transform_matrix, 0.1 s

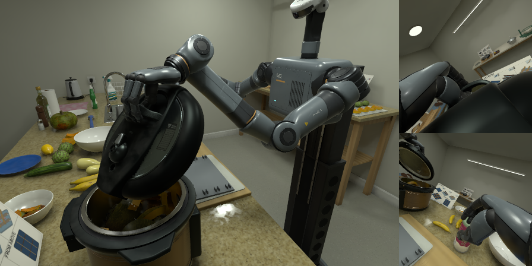R 558 -366 320, 28 46 -84, 85 30 44, 27, tips 17 25 124, 25 68 125, 6 68 125, -13 40 67. L 765 245 445, 43 20 -88, -81 -35 -47, 0, tips 17 -40 122, 24 -51 124, 6 -47 122, -13 -46 119. Base. Camera 778 748 598, -29 -87 -39, -94 33 -2
right matrix: -0.456 0.846 0.275 0.558 0.834 0.299 0.464 -0.366 0.310 0.441 -0.842 0.320; gripper: 0.027; thumb: 0.017 0.025 0.124; index: 0.025 0.068 0.125; middle: 0.006 0.068 0.125; ring: -0.013 0.040 0.067
left matrix: 0.399 -0.810 0.430 0.765 -0.917 -0.347 0.197 0.245 -0.010 -0.473 -0.881 0.445; gripper: 0.000; thumb: 0.017 -0.040 0.122; index: 0.024 -0.051 0.124; middle: 0.006 -0.047 0.122; ring: -0.013 -0.046 0.119
base: 0.000 0.000 0.000

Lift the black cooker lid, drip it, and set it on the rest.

right matrix: -0.457 0.846 0.276 0.556 0.834 0.299 0.464 -0.366 0.310 0.442 -0.841 0.321; ring: -0.013 0.040 0.066
left matrix: 0.382 -0.852 0.358 0.771 -0.924 -0.349 0.156 0.250 -0.008 -0.390 -0.921 0.458; thumb: 0.021 -0.069 0.107; index: 0.022 -0.030 0.113; middle: 0.006 -0.040 0.118; ring: -0.012 -0.043 0.117
